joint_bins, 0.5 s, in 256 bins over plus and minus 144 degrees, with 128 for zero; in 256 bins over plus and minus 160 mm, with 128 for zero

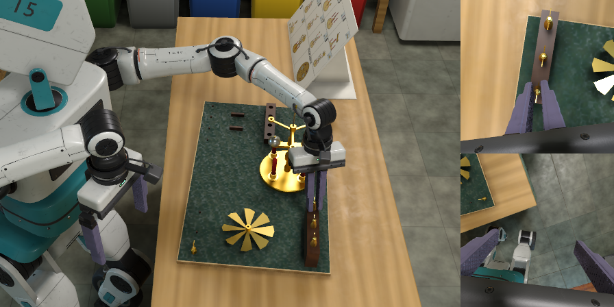R joints 153 32 -122 89 -40 99 -134, 398 -187 1197, 0 0 -100, 0 -100 0, 128. L joints 100 32 -102 54 -72 78 -30, 648 251 950, 16 -19 -97, -76 -64 0, 13. Torso joints 330. Base. Camera 888 -716 2137, -31 62 -72, 88 47 2

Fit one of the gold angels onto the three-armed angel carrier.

128 128 128 128 128 128 128 255 135 126 130 123 129 137 130 14 128 128 128 128
